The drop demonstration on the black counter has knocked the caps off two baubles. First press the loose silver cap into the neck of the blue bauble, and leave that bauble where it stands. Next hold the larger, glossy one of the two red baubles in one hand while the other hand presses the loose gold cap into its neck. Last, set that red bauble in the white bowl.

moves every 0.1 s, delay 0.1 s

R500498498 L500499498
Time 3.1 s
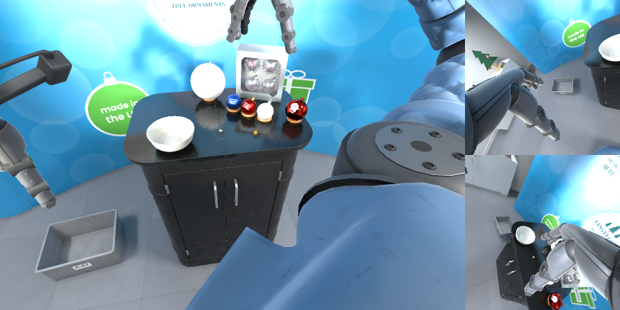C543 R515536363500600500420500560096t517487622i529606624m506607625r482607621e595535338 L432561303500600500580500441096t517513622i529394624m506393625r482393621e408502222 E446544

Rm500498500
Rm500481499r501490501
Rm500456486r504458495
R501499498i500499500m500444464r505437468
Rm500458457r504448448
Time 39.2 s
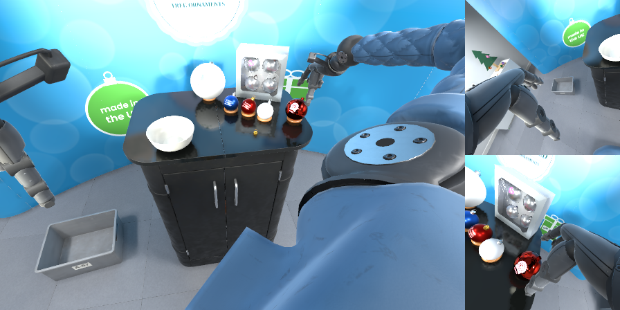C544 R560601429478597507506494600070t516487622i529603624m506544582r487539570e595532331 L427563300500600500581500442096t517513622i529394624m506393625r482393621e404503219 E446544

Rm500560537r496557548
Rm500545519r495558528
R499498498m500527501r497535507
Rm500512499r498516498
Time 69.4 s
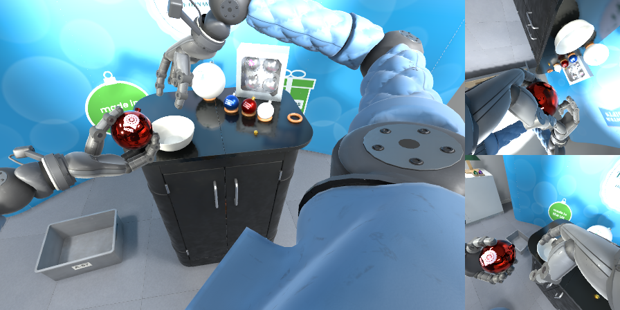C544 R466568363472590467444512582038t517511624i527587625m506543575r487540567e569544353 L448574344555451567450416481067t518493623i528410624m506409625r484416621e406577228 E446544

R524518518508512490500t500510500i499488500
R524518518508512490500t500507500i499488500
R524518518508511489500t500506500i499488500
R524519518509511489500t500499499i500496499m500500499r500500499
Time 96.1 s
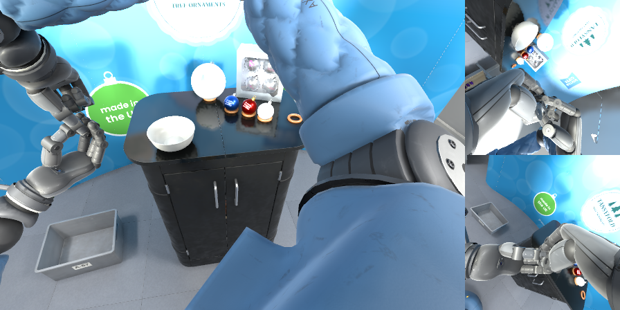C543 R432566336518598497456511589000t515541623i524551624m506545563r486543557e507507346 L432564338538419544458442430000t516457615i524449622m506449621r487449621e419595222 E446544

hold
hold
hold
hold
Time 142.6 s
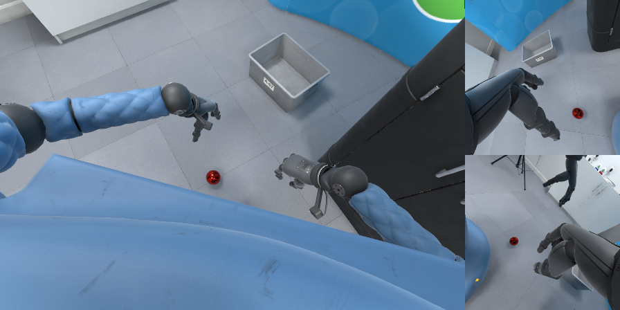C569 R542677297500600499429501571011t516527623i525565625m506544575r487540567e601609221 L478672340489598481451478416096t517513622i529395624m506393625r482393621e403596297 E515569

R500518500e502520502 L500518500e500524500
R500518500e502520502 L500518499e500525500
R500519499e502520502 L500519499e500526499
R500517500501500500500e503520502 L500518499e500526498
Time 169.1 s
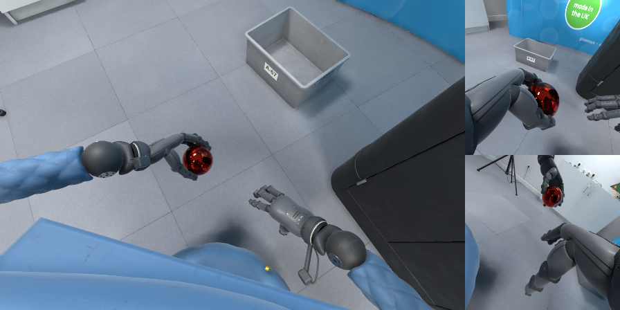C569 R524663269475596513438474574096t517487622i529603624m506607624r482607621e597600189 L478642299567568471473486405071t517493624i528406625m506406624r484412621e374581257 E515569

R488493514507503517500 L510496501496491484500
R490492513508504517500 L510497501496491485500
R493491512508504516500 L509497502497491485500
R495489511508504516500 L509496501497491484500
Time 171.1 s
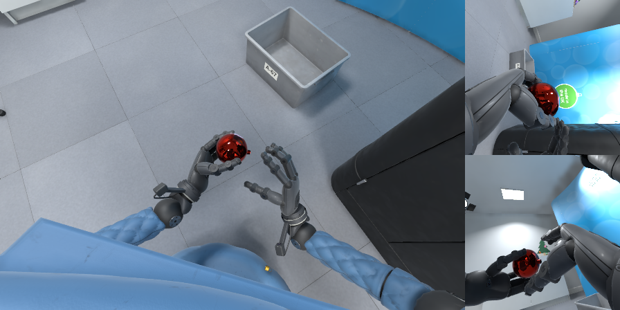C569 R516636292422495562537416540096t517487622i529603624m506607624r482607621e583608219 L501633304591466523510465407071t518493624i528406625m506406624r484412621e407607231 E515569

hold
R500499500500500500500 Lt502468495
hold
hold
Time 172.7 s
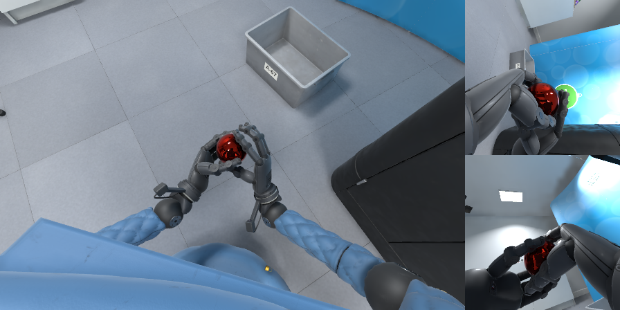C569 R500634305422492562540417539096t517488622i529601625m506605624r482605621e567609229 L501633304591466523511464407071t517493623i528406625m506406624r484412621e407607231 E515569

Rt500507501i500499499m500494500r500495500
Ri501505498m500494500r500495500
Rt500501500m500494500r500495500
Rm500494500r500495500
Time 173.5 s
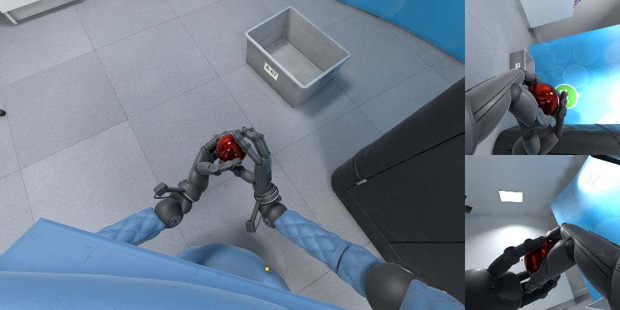C569 R500634305422492562540417539087t517491623i528598626m506591624r483593621e567609229 L501633304591466523511464407071t517493623i528406625m506406624r484412621e407607231 E515569

Rt500507502i501500500m500498500r500499500
Rt500516503i500495501m500496500r500501500
Rt500522504i500492502m500494500
Rm500493500
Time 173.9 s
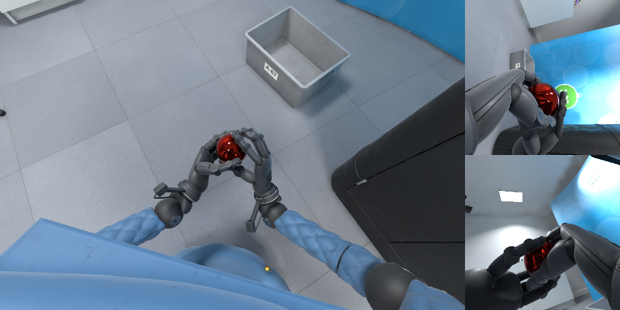C569 R500634305422492562540417539080t517497625i528595627m506590624r483591621e567609229 L501633304591466523511464407071t517493623i528406625m506406624r484412621e407607231 E515569

Rt500518502i500493501m500491499r500499500
hold
Rt500516502m500489499
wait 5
R500497500
hold
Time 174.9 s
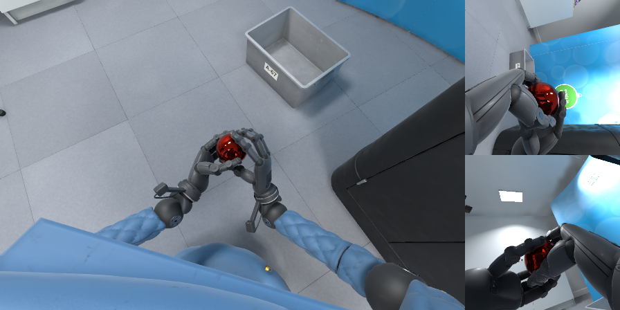C569 R500634305422492562540417539076t517499625i528593627m506591625r484590621e567609229 L501633304591466523511465407071t517493623i528406625m506406624r484412621e407607231 E515569

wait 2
Lt501484499i499510501m500506500
Lt499500500i500501500m500501500
R500498500 Lt500501500i500499500m500499500r500499500
Lt500501500i500499500m500498500r500498500
Lt500501500i500498500m500498500r500497500
Lt500502500i500498500m500497500r500496500
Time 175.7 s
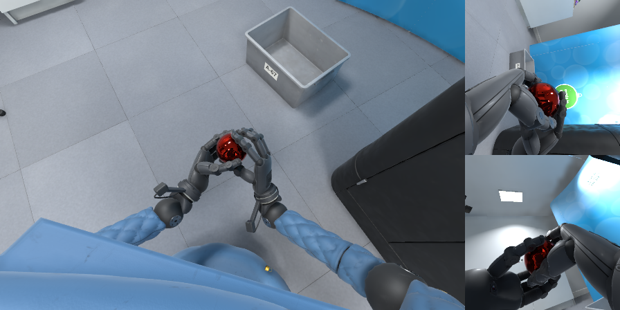C569 R500634305422492563540417539076t517499625i528593627m506591625r484590621e567609229 L501633304591466523511465407076t517496623i528404624m506404624r484411621e407607231 E515569

Lt500511500i500495501m500492500r499492500
Lt500515499i501493500m500490500r499487500
Lt500515498i501493498r499486500
Lt500508498i501494498
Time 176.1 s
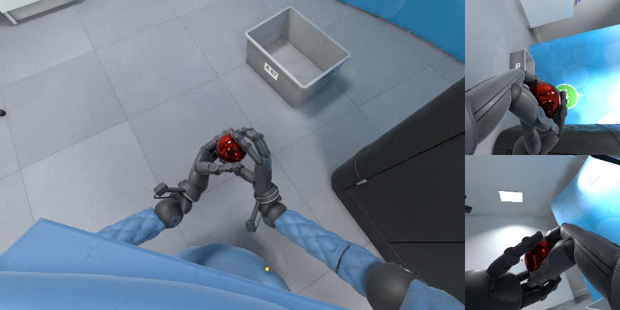C569 R500634305422492563540417539076t517499625i528593627m506591625r484590621e567609229 L501634304591466523511464407096t517508623i529396624m506395625r483399621e407607231 E515569

Li500496498
Li500499500
Li500502501
hold
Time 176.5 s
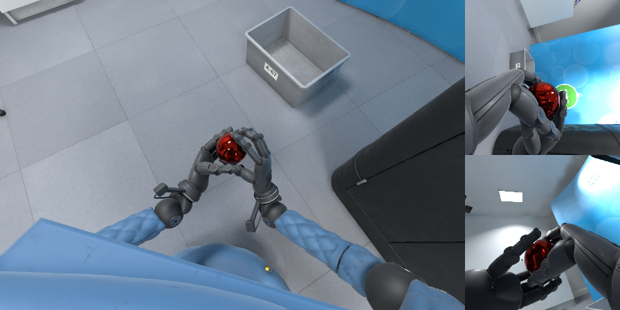C569 R500634305422492562540417539076t517499625i528593627m506591625r484590621e567609229 L501633304591466523511464407096t517513622i529392623m506393624r482393621e407607231 E515569

hold
Lt500499500
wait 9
Rt501514502i500495501
hold
hold
R501498499502501498500 L500499500502501503500
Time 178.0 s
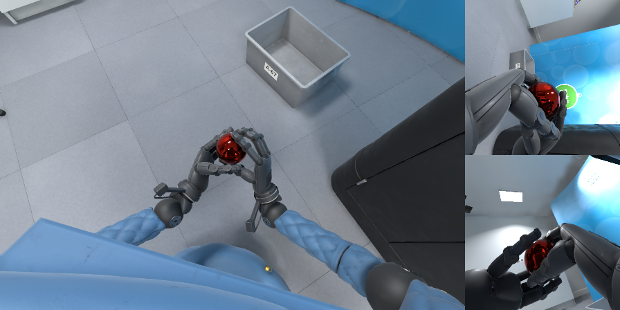C569 R500634305422492562540417539077t517499625i528594627m506591625r484590621e567609229 L501633304591466523511464407096t517512622i529394623m506393624r482393621e407607231 E515569

R501498499504501495500 L499498500504503506500
R500498500505501493500 L499497501505504508500
R499499500506502491500e504497507 L499497501506505511500
R500498499508502490500 L499497501507505512500
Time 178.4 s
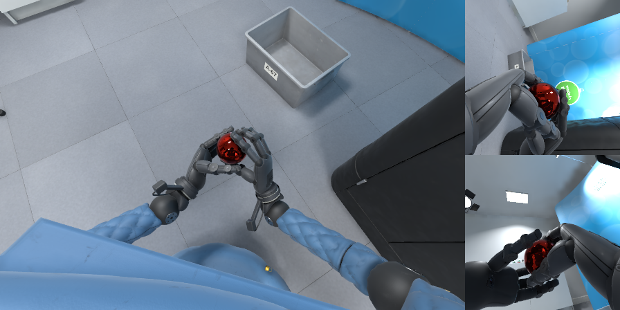C569 R500634305423495563533412533077t517499625i528594627m506591625r484590621e568609229 L501633304595474517509471405096t517512622i529394623m506393624r482393621e405606232 E515569

R500498499508502489500 L499498500507505513500
R500498499508502489500 L500498500507506513500
R501498500508502489500 L499497500507506513500
R500498500508502489500 L499497501507505513500
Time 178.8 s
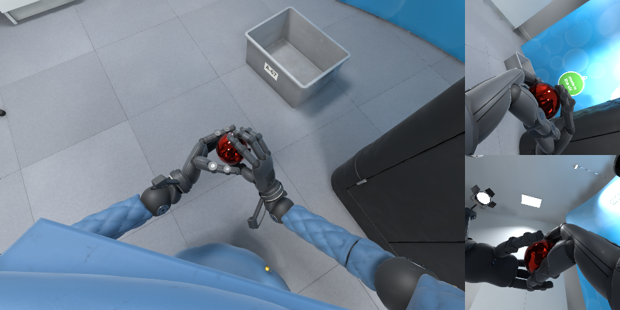C569 R500634305425500566519404521077t517499625i528594627m506591625r484590621e571608231 L500634304599492507505483402096t517512622i529394623m506393624r482393621e400604235 E515569

R499498499508503489500 L500497501507505513500
R500498499508503489500 L500497500507506513500
R501499499508502489500 L500497500508506513500
R500498499508502489500 L500497501508506513500
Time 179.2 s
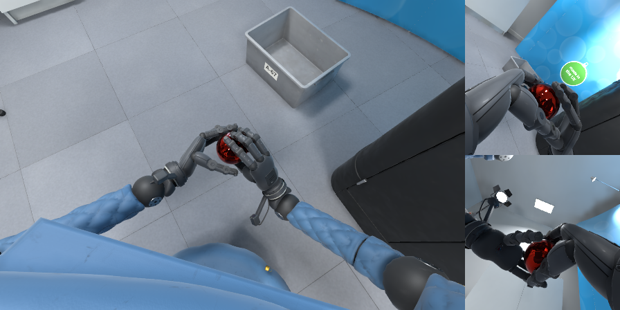C569 R500634305428504569502400509077t517499625i528594627m506591625r484590621e574607232 L500634304599512499499495400096t517512622i529394623m506393624r482393621e396602237 E515569

R500498499508502489500 L500497501507506513500
R500498499508502490500 L500496500507505513500
R500498499508502490500 L500497500507505513500
R499498499508502489500t500514502i500493501m499490500 L500497500507506513500
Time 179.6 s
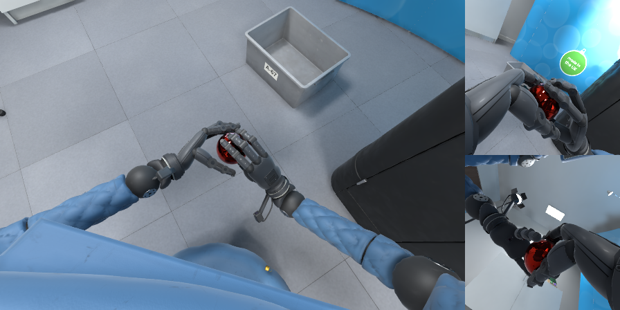C569 R500634305431508572486401497077t517499625i528594627m506591625r484590621e578606232 L500634304594533493491505401096t517512622i529394623m506393624r482393621e393600240 E515569

R500499500508502489500 L501497500507506513500
R500498499507502490500 L501497499507505512500
R500499499507502490500i501495500m499489499 L501497499506505511500
R500499499506502492500 L501497500505504510500
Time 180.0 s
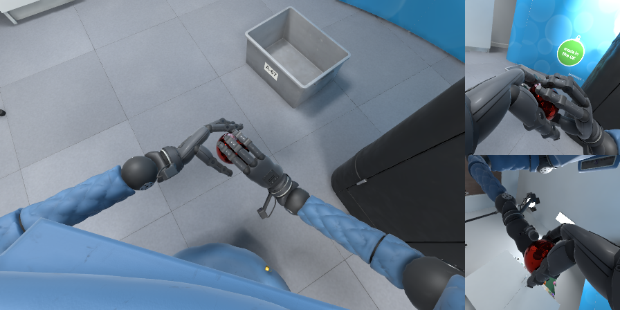C569 R500634305435511575469406486077t517498625i528593627m506591625r484590621e582605231 L500634304586551490481513403096t517512622i529394623m506393624r482393621e391599243 E515569

R500498499504501495500 L500498500504503507500
R500498499502500497500 L500499499502502504500
hold
hold
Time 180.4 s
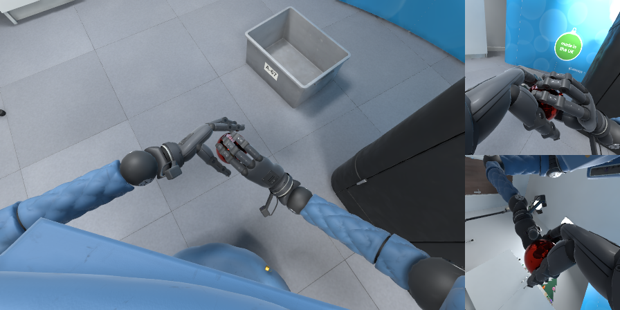C569 R500634305437511577462409482076t517499625i528592626m506591625r484590621e584605231 L500634305580559489475516404096t517512622i529394623m506393624r482393621e390598246 E515569

Ri501496501m499489499
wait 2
Ri501495501m499489499
Ri501495501m499489499 L501498499
Ri501495501m499489499
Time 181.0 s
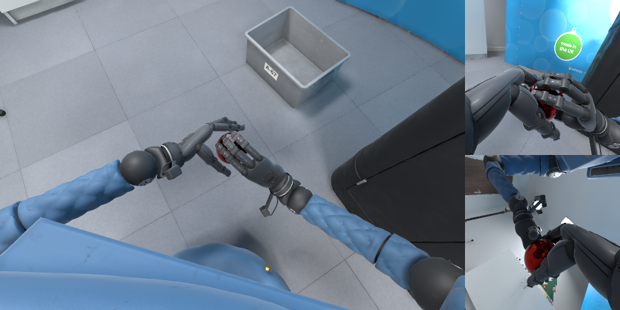C569 R500634305437511577462409482077t517499625i528593627m506592625r484590621e584605231 L500634304580559489475516404096t517512622i529394623m506393624r482393621e390598246 E515569

Rt500513501i501495500m499489499
Ri501494500m499489499
Ri501495500m499489499
Rt499513501i501495501m499488499r500499500
Ri501495501m499488499r500498500
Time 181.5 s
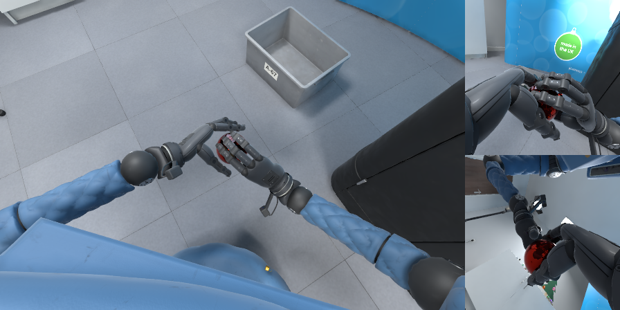C569 R500634305437511577462409482074t517501625i528591626m506591625r484590621e584605231 L500634304580559489475516404096t517512622i529394623m506393624r482393621e390598246 E515569

Ri501495500m499488499
Rt500513501i501495500m499488499
Ri501496500m499488499
Ri501496501m499488499
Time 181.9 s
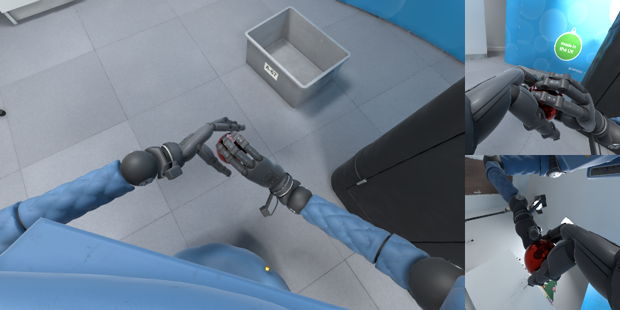C569 R500634305437511577462409482073t516501625i528591626m506591625r484588621e584605231 L500634304580559489475516404096t517512622i529394623m506393624r482393621e390598246 E515569

Ri501496501m499488499
Ri501495501m499488499
Rt501514501i501495500m499488499
Ri501495500m499488499
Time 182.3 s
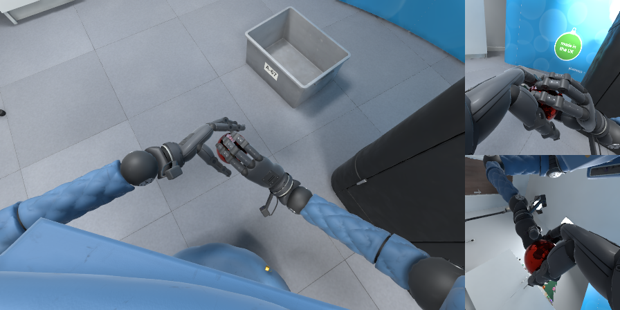C569 R500634305437511577462409482073t516500625i528591627m506590625r484588621e584605231 L500634304580559489475516404096t517512622i529394623m506393624r482393621e390598246 E515569

Ri501496500m499488499
Ri501496500m499488499
Ri501496501m499488499
Ri501496501m499488499
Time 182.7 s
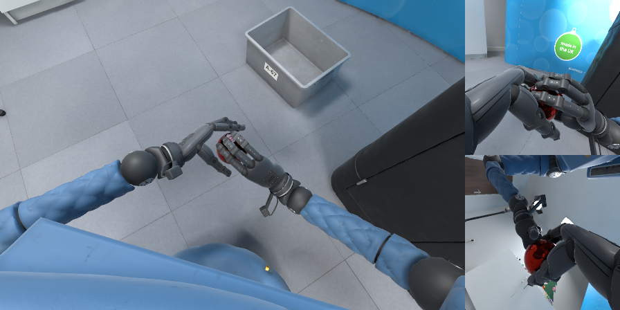C569 R500634305437511577462409482073t517501625i528590626m506590625r484588621e584605231 L500634304580559489475516404096t517512622i529394623m506393624r482393621e390598246 E515569

Ri501496501m499488499
Ri501495500m499488499
Ri501495500m499488499
Rt500514501i501496500m499488499
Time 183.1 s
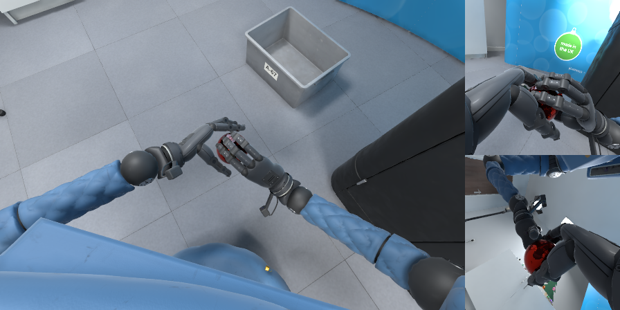C569 R500634305437511577462409482073t517501625i528591627m506590625r484588621e584605231 L500634304580559489475516404096t517512622i529394623m506393624r482393621e390598246 E515569

Ri501496501m499488499
Ri501496501m499488499
Ri501496501m499488499
Ri501495500m499488499
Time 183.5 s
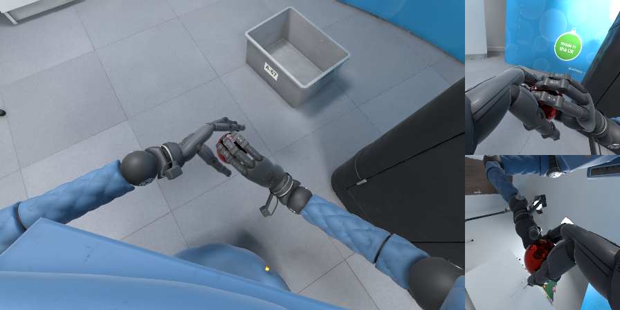C569 R500634305437511577462409482073t517501625i528591627m506590625r484588621e584605231 L500634304580559489475516404096t517512622i529394623m506393624r482393621e390598246 E515569

Ri501495500m499488499
Ri501496500m499488499
Ri501496500m499488499
Ri501496501m499488499
Ri501496501m499488499
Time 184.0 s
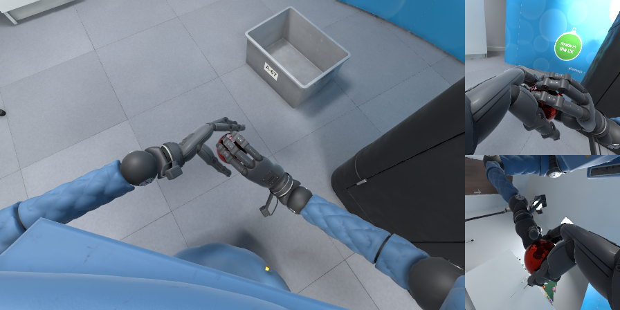C569 R500634305437511577462409482073t517500625i527590626m506590625r484588621e584605231 L500634304580559489475516404096t517512622i529394623m506393624r482393621e390598246 E515569

Ri502496501m499488499
Ri501495500m499488499
Ri502495500m499488499
Ri502496500m499488499
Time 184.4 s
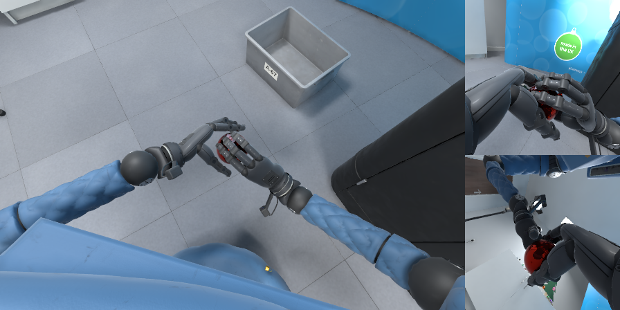C569 R500634305437511577462409482073t517500625i528590627m506590625r484588621e584605231 L500634304580559489475516404096t517512622i529394623m506393624r482393621e390598246 E515569

Ri502496501m499488499
Ri502496501m499488499
Ri502496501m499488499
Ri502495500m499488499 Lt500496501i500501500m500501500r500501500
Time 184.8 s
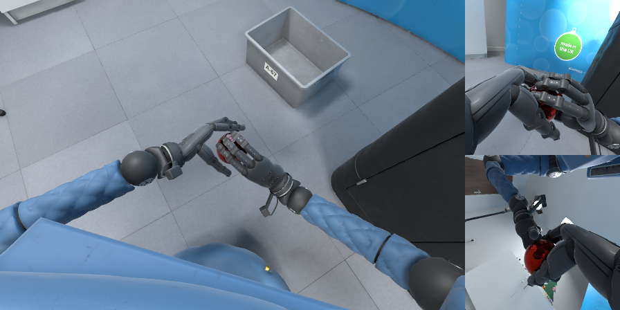C569 R500634305437511577462409482073t517500625i528591627m506590625r484588621e584605231 L500634304580559489475516404096t517512622i529394623m506393624r482393621e390598246 E515569

Ri502495500m499488499 Lt500488502i500504501m500505500r500505500
Ri502496500m499488499 Li500505501
Ri502496501m499488499 Lt500491501i499508501m500505500r500505500
Ri502496501m499488499 Lt500494500m500505500r500505500
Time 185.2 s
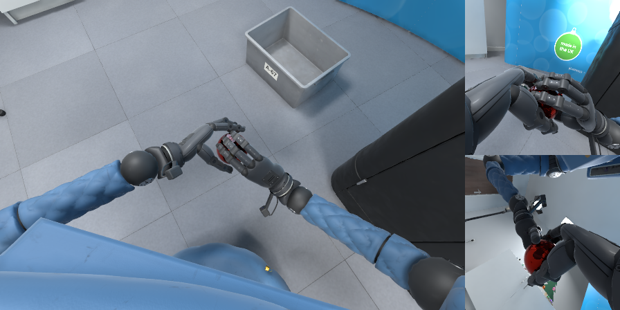C569 R500634305437511577462409482073t517500625i527590626m506590625r484588621e584605231 L500634304580559489475516404088t517502623i529399624m506397624r482398621e390598246 E515569

Ri502496500m499488498 Lt500494500i499505500m500505500r500505500
Ri502495500m499488498 Lt500494500i500504500m500505500r500505500
Ri502496500m499488498 Lt500497500i500504500m500505500r500505500
R500499499i502496501m499489499 Li500505500m500505500r500505500
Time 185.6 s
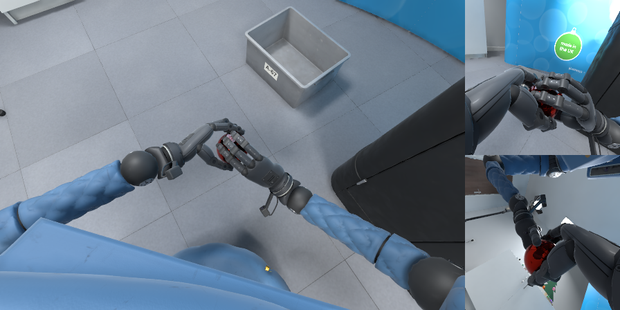C569 R500634305437511577462409482073t517500625i527590626m506590625r484588621e584605231 L500634304580559489475515404076t517497623i528406625m506403624r483403621e390598246 E515569

Ri502496501m499489499 Li500499500m500505500r500505500
Ri502496500m499489499 Lt500488500i500504500m500502500r500505500
Ri502495500m499488499 Lt501473499i499512501m500505500
Ri502496500m499488499 Lt502460494i498521500m500510500
Ri502496501m499488499 Lt503460493i498522500m500512500
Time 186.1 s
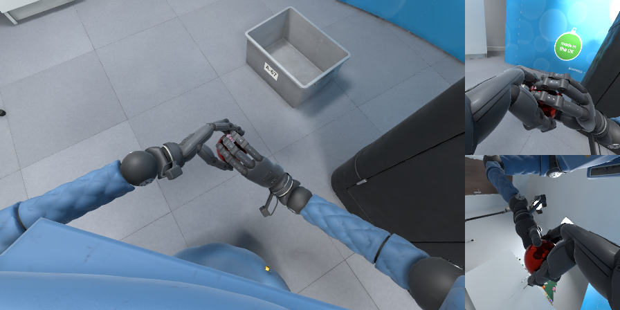C569 R500634305437511577462409482073t517501625i527590626m506590625r484588621e583605231 L500634304580559489475515404073t517495623i528407625m506405624r484410621e391598246 E515569

Rt500514501i502496501m499488499 Lr500501500
Ri502496501m499488499 Li498523500m500513499
Ri502495500m499488498 Lm500514499
Rt501512501i502496500m499489499
Rt500506501i501498500m499495500
Rt500500501i500501500m500501500
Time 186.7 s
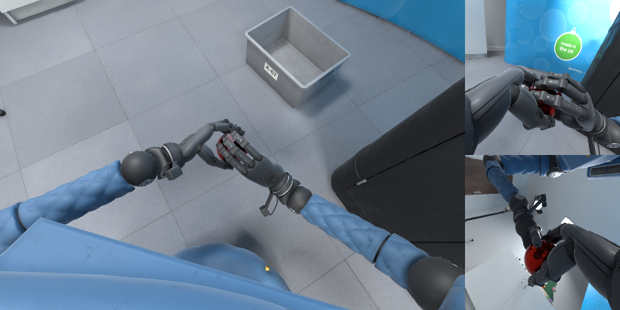C569 R500634305437511577462409482073t516500625i527590626m506590625r484588621e583605231 L500634304580559489475515404071t516493624i528407625m506405624r484411621e391598246 E515569

Rt500499500i500502500m500501500r500501500
Rt500499500i500502501m500502500r500502500
Ri500502501m500502500r500503500
Rt500498500i500503500m500503500r500505500
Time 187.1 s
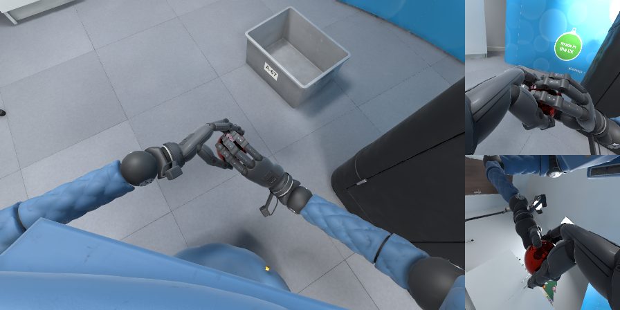C569 R500634305437511577462409482079t516497625i528594627m506593625r484590621e583605231 L500634304580559489475516404071t516493624i528406625m506405624r484411621e390598246 E515569

Rt501492498i501508498m500511500r499511500 L500499499t505463493
Rt502490497i501511496m500511499r499513500
Rt501493498i501509497m500508499r499509500
Rt500498500i500504499r500505500
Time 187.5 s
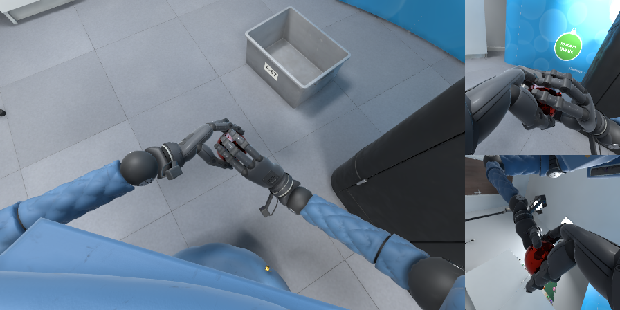C569 R500634305437511577462409482096t517489623i529602625m506603625r482602621e584605231 L500634304580559489475516404071t516493624i528406625m506405624r484411621e390598246 E515569

Ri500502500
hold
hold
hold
R504498495t500498500i500504499m500502500r500502500
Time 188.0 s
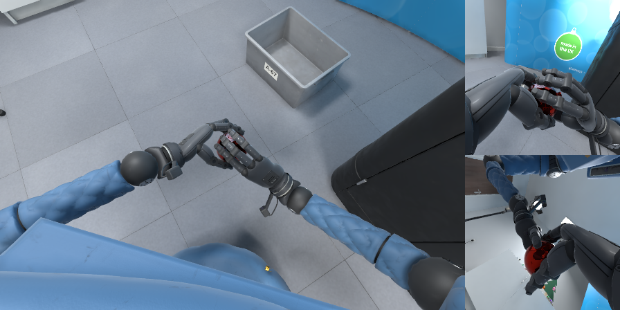C569 R500634305437511577462409482096t517489622i529602625m506605625r482605621e584605231 L500634304580559489475516404071t516493624i528406625m506405624r484411621e390598246 E515569

R510497488 Lt506463493
R518495479m500502500e521496486
R524494471e528493480
R525494470e526492479
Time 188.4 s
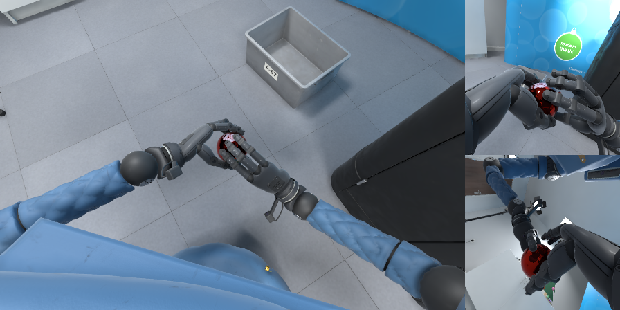C569 R504633300437511577462409482096t517488622i529606624m506606625r482607621e589604227 L500634304580559489475516404071t518493624i528406625m506405624r484411621e390598246 E515569

R522495473e521492481
R514496483e512495489
hold
hold
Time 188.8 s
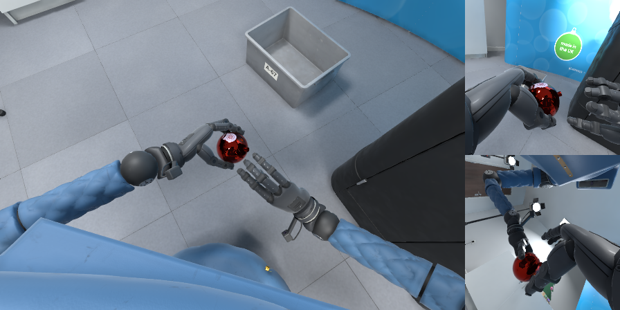C569 R514632289437512577462409482096t517487622i529606623m506607625r482607621e599600219 L500634304580559489475516404071t518493624i528406625m506405624r484411621e390598246 E515569

hold
hold
Lt503463493
hold
hold
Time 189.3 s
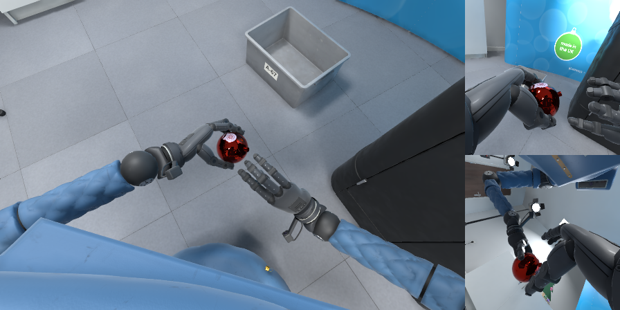C569 R513632289437511577462409482096t517487622i529606623m506607625r482607621e599600219 L500634304580559489475516404071t518493624i528406625m506405624r484411621e390598246 E515569

hold
Rm500499500
Rm500485500r501492501
Rm500453486r503462497
Rm500445466r505438471
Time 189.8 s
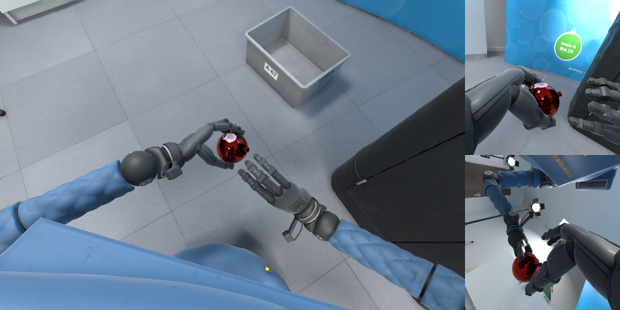C569 R513632289437511577462409482096t517487622i529606623m506597625r482602622e599600219 L500634304580559489475516404071t517493624i528406625m506405624r484411621e390598246 E515569

Ri500499500m500457454r504446451
Rm500481464r502472455
Rr500493475
hold
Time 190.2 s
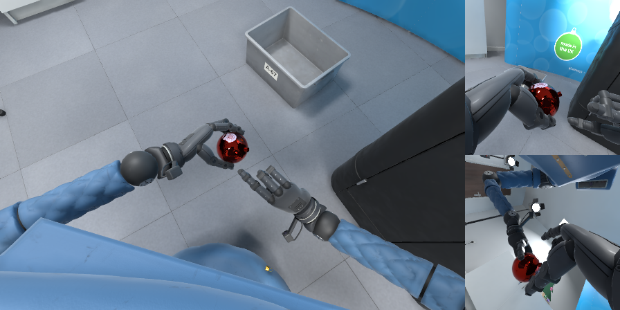C569 R513632289437511577462409482071t517487622i529605624m506545578r487540575e599600219 L500634304580559489475516404071t517493624i528406625m506405624r484411621e390598246 E515569

Rr500500495
Rr500501496
hold
hold
